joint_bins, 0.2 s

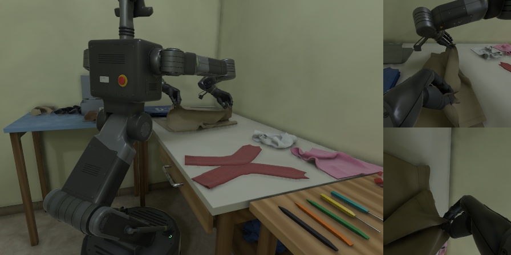R joints 90 27 -105 74 -131 107 -124, 540 -323 903, -47 -61 -64, 85 -50 -14, 1, tips 15 36 125, 20 51 126, 5 52 125, -12 47 121, -27 49 109. L joints 83 36 -94 121 64 -38 75, 345 -66 938, -38 -50 -78, -83 55 6, 2, tips 15 -36 125, 22 -52 126, 5 -53 126, -13 -48 123, -28 -49 109. Torso joints 282. Base. Camera -771 -694 1139, 87 41 -26, 43 -90 4

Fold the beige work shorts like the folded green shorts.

130 125 122 125 131 129 129 0 128 128 128 128 128 128 128 128 128 128 128 128 128 128 128 128 130 128 127 133 131 124 0 128 128 128 128 128 128 128 128 128 128 128 128 128 128 128 128 128 128 128
